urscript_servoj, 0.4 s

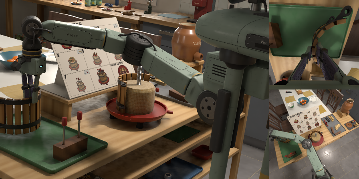R joints -2 107 -90 61 -75 98 -41, 755 355 142, 0 0 -100, 96 27 0, 14. Torso joints 586. Base. Camera -509 1033 657, 70 -64 -31, -65 -75 8
servoj([-0.0418, 1.8623, -1.5669, 1.0577, -1.3143, 1.7150, -0.7230])
rq_move(225)
set_torso([0.586])
set_base([0.000, 0.000, 0.0000])

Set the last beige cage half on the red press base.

servoj([-0.0051, 1.9685, -1.4961, 1.0722, -1.2487, 1.8144, -0.7092])
rq_move(255)
